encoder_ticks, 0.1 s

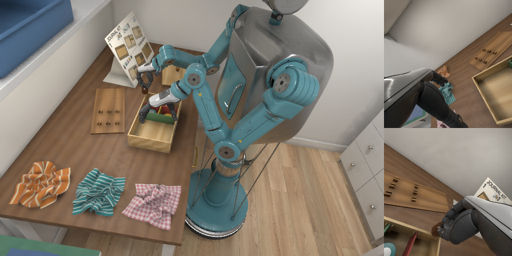R joints 14 21 -20 117 -7 -97 55, 447 -268 133, 1 0 -100, 82 -57 1, 14, tips 15 32 124, 21 60 125, 4 62 125. L joints 21 -3 -29 131 -13 -115 21, 401 92 244, -1 0 -100, -100 0 1, 96, tips 15 12 123, 21 -106 124, 4 -106 125. Torso joints 401. Base. Camera 465 742 853, -20 -69 -70, -98 15 14
2202,2292,1819,3378,1966,948,2672,14,15,32,124,21,60,125,4,62,125,2289,2009,1718,3535,1899,737,2288,96,15,12,123,21,-106,124,4,-106,125,401,0,0,2048

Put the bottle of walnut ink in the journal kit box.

2154,2280,1791,3442,1925,914,2692,1,16,41,121,21,55,123,4,59,124,2289,2010,1718,3535,1899,738,2289,96,15,12,123,21,-106,124,4,-106,125,401,0,0,2048
